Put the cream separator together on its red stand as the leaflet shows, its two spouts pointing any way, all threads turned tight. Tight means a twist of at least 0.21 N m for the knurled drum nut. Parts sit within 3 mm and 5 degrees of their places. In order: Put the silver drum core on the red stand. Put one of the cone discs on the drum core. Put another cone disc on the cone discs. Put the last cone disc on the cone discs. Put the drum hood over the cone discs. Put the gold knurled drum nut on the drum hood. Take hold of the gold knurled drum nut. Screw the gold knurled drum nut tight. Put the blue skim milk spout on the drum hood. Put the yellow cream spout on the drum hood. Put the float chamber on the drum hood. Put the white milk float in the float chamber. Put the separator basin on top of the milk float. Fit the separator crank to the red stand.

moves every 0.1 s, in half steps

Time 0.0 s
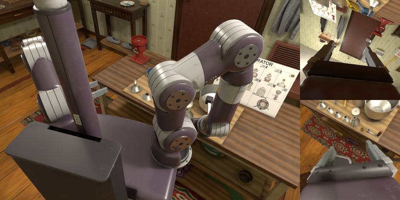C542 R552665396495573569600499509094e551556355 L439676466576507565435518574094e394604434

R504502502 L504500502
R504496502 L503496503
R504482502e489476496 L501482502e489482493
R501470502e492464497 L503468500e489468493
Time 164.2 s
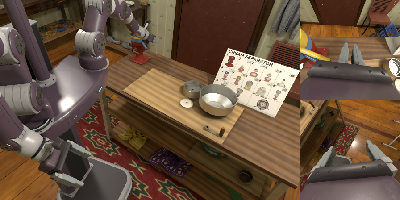C542 R452658336569573499500499400094e411547345 L515675590563558552565498424015e463594517

L568534410500522500500
L568534410500524500500
L568534410500524500500
L570534409500524500500
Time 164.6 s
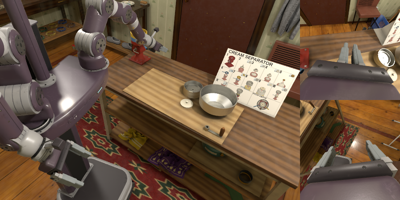C542 R452658336569573499500499400094e411547345 L529681570570558542552498415015e468596510

L568534410500524500500
L568534408500526500500
L567532406500526497500
L566532407500526497500
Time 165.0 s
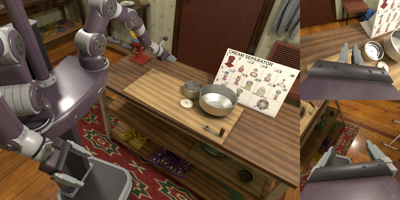C542 R452658336569573499500499400094e411547345 L543687551576557530537499407015e475600504

L567532409500526500500
L567534409500526500500
L566534407500526500500
L564536409500526497500
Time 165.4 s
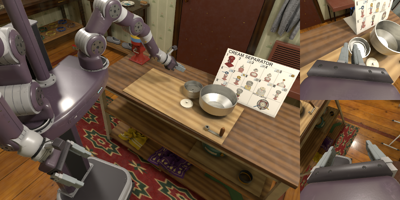C542 R452658336569573500500499400094e411547345 L557694531580557516519500402015e483605498

L562540410500524497500
L561550414502524499500
L554556422500522500500
L543554440499518498500
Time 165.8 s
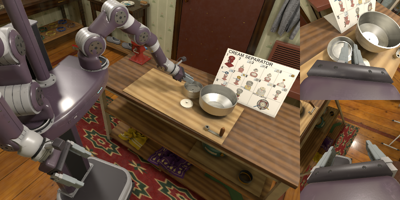C542 R452658336569573500500499400094e411547345 L569703513582557503503500400015e490615492

L532546457499514498500
L517528477
L508514491
hold
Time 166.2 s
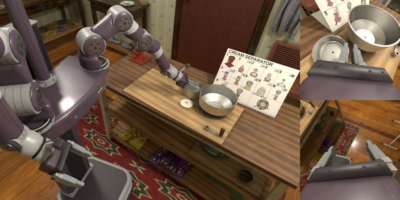C542 R452658336569573500500499400094e411547345 L574709507583556497497500400015e493621490

hold
hold
hold
hold
L510518505
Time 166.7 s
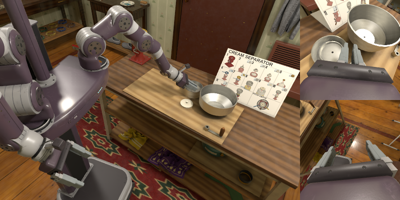C542 R452658336569573500500499400094e411547345 L574709507583556497497500400015e493621490

L516532507
L514538507
L508532506
L504530505
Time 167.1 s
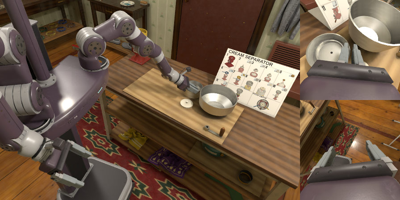C542 R452658336569573500500499400094e411547345 L576716507583556497497500400015e494628490

L503526503
L500518503
hold
hold
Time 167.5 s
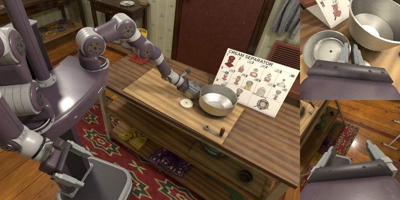C542 R452658336569573500500499400094e411547345 L576718507583556497497500400015e494631490

L503502503502500499485
hold
L501504504500500500500
hold
hold
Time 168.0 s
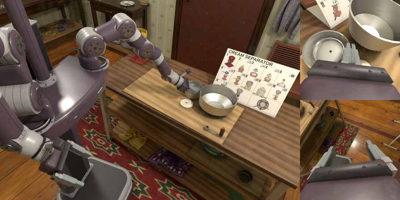C542 R452658336569573500500499400094e411547345 L576718507583556498497500400003e494631490

hold
L501482504
L499458508
L490436522499498498500
L477430538499494498500
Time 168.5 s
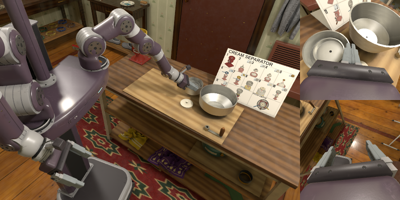C542 R452658336569573500500499400094e411547345 L575710509583556498498500400003e493623491

L464432560500488500500
L453440574500484500500
L448444584500480500500
L445446586500478500500
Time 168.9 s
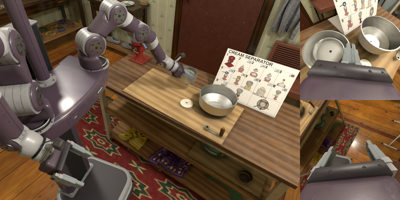C542 R452658336569573500500499400094e411547345 L566696522583555508509500400003e487609495

L445446586498478501500
L444448585498480501500
L445448584500480500500
L445448586500478500500
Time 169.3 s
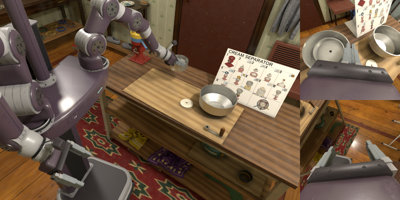C542 R452658336569573500500499400094e411547345 L553684539581556520524500403003e479598499

L445448586500478500500
L444448585500478500500
L444446585501478502500
L444446585501478502500
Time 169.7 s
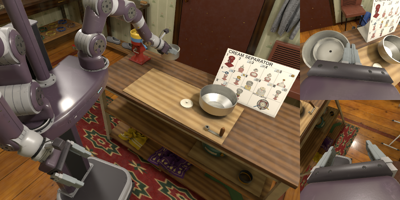C542 R452658336569573500500499400094e411547345 L543674553577556530537499407003e472589503

L445446586500478500500
L445446586500480500500
L444446585500480500500
L442448586500480500500
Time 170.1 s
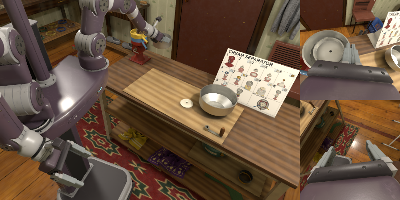C542 R452658336569572500500499400094e411547345 L529661572571556543552499415003e466581506

L439456589501478502500
L439468592501478502500
L436480594500478500500
L434492595500478500500
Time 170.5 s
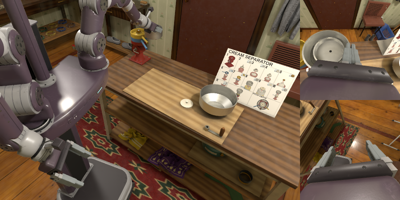C542 R452658336569572500500499400094e411547345 L516653590564556553564499423003e461578512

L434500595501480502500
L436502597503480500500
L434504595503480500500
L436504591500480500500
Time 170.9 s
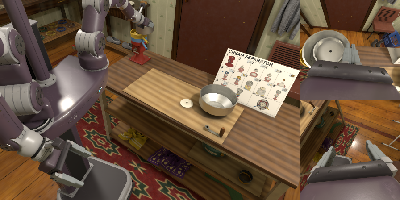C542 R452658337569572500500499400094e411547345 L502653608556556562574500433003e457582521

L446502578500484500500
L460502561501488502500
L480502538
L493502519
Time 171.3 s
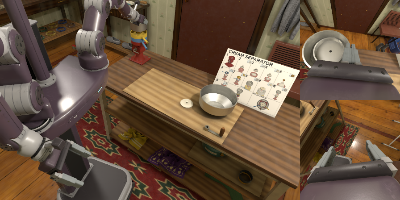C542 R452658337569572500500499400094e411547345 L492653620550556566580500440003e454585527

hold
hold
hold
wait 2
L504520507503500503500
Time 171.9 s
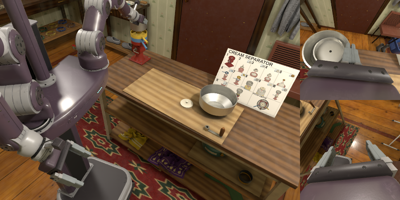C542 R452658337569572500500499400094e411547345 L492653621550556566580500440003e454585527

L506536508504500507500
L505538506
L504528507501498504500
L502520506
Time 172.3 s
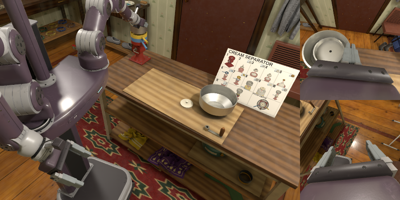C542 R452658337569572500500499400094e411547345 L493660621548556567580504440003e455590528

L502516506
L504510505
L505508503
L505506503499500498500
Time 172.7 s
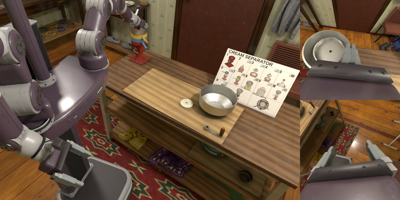C542 R452658337569572500500499400094e411547345 L493661621547556568580504440003e455592528

L504506505496502495500
L501504507495502494500
L499504508495500494500
L497502508496500495500
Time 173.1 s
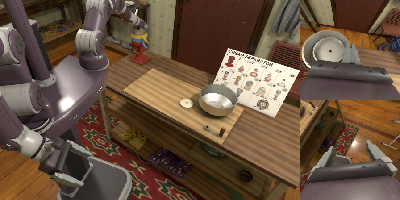C542 R452658337569572500500499400094e411547345 L493662621550557566580499440003e454592529

L497502508499500496500
hold
L501504507
hold
hold
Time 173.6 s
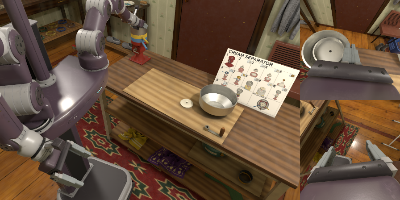C542 R452658336569572500500499400094e411547345 L492662621551556565580497440003e454592529

hold
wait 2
L502504506500500500512
hold
hold
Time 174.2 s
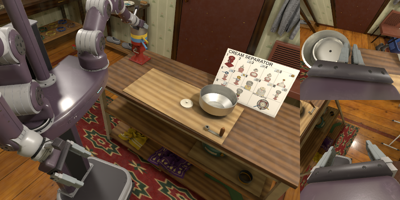C542 R452658337569572500500499400094e411547345 L492662621551556565580497440015e454592529

hold
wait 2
L501482507
L503462503
L514468480498504501500
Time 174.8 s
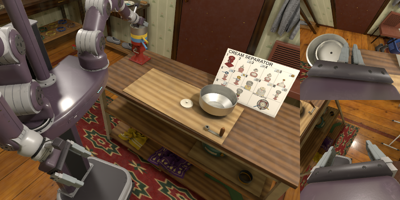C542 R452658337569572499500499400094e411547345 L492656620551556565580497440015e454589528

L528494453498508501500
L541520428498512501500
L549540413498516501500
L554550406498520501500
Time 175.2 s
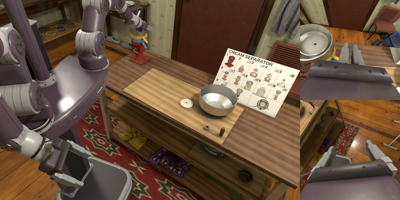C542 R452658336569573499500499400094e411547345 L501660604556557560574498433015e456585521

L551552406498520501500
L552552403498520501500
L552552403498520501500
L552552403500522500500
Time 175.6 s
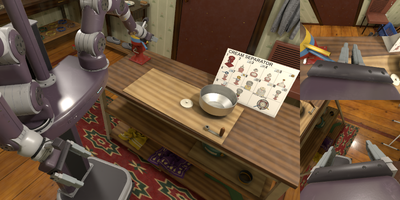C542 R452658336569573499500499400094e411547345 L511670583564557552564498423015e460587513

L552552403500524500500
L552552403498524501500
L552550403498524501515
L550552402500526500500
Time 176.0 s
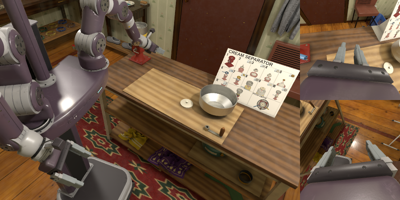C542 R452658336569573499500499400094e411547345 L522680562571558540550499414030e464591506

L552552401500528500500
L552550401500528500500e525514471
L551550399498528501500e526514472
L548552399498528501500e527518469
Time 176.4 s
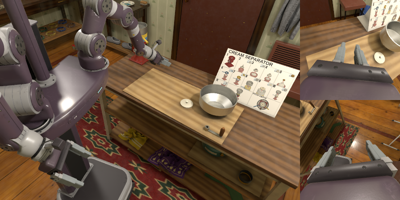C542 R452658336569573499500499400094e411547345 L533689541577558526533499406030e469596502

L549550400500530500500e529522470
L549550400500530500500
L549550398500530500500
L548552399500530500500
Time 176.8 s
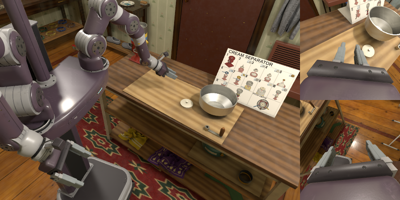C542 R452658336569573500500499400094e411547346 L543699519580559510513500401030e476603496

L548556399500530500500
L545562404500530500500
L541564412500528500500
L531560429498524501500
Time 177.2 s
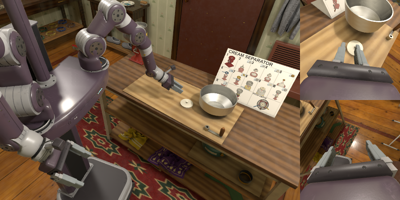C542 R452658336569573500500499400094e411547346 L552711500580559494493500400030e484613491

L522548449500518500500
L514530473500510500500
L507516489
hold
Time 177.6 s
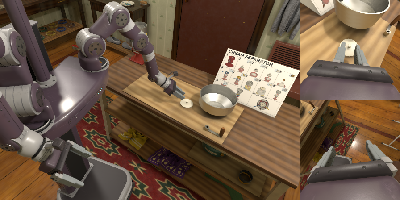C542 R452658336569573500500499400094e411547346 L554716495580559489487500401030e487619489

L501504502
hold
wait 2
L517516499
L531526497
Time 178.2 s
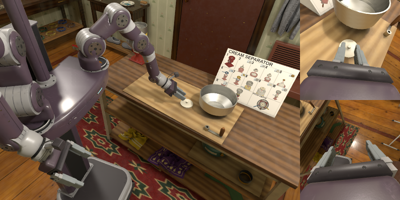C542 R452658336569572500500499400094e411547346 L557718494580559489487500401030e488620488

L536532496
L531534497499500498500
L524532498
L516528500
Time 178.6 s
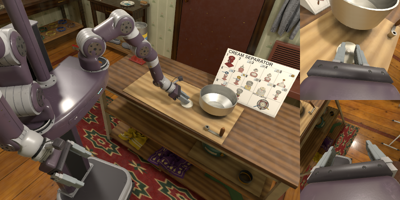C542 R452658336569573500500499400094e411547346 L563724493580559489486500401030e491628487

L507518502
hold
hold
L501502504500500500470
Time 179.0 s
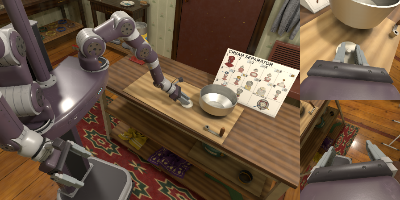C542 R452658336569573500500499400094e411547346 L563725493580559489487500401030e491630487

hold
hold
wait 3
L501480504
L498456510
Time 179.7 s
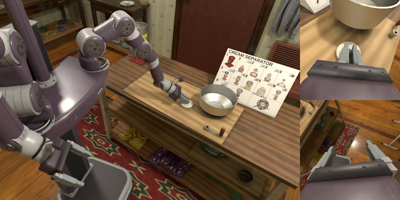C542 R452658336569573500500499400094e411547346 L563723493580559489487500401013e491629487

Re495504485 L486438527500496500500e482430500
L475430548500490500500
L463434571500484500500
L453444587500478500500
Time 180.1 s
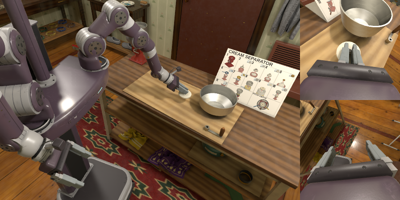C542 R452658336569573500500499400094e411547346 L558709502581559495494500400013e487614490

L450450595500476500500
L450452598500474500500
L450454598500474500500
L447452598500472500500
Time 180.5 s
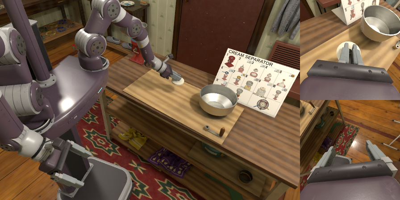C542 R452658337569573500500499400094e411547346 L547698521581558510511500401013e479604495

L447452598500472500500
L447450598500474500500
L447452598500474500500
L447452598498474501500
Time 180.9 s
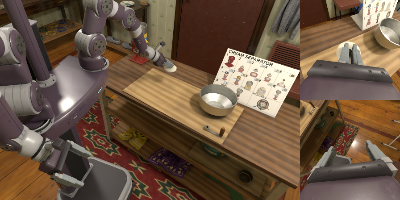C542 R452658336569573500500499400094e411547346 L535687540578558524530500405013e471595500

L445452599500474500500
L447450598500474500500
L447448598500474500500
L446452596500476503500
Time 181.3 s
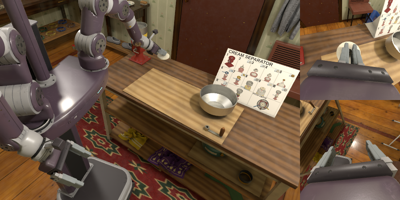C542 R452658336569572500500499400094e411547346 L524676559572558538547500412013e464587504

L445450599501476502500
L444452598500478500500
L446450596500478500500
L446450596500478500500
